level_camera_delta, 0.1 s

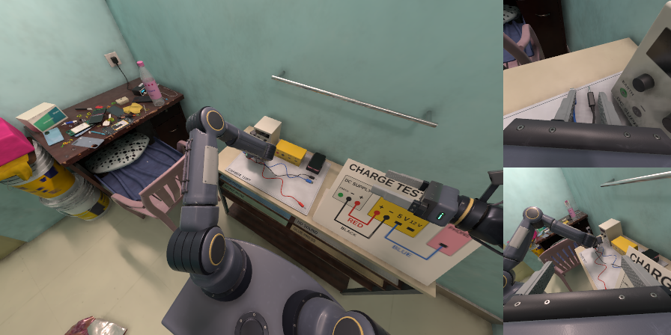R 341 362 233, -65 27 71, 76 30 58, 110. L -14 680 657, -37 63 68, 88 0 47, 36. Base. Camera 1436, 0 79 61, 100 0 0

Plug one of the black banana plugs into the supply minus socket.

R500500500500500500500 L500511502500497500464 B500500500
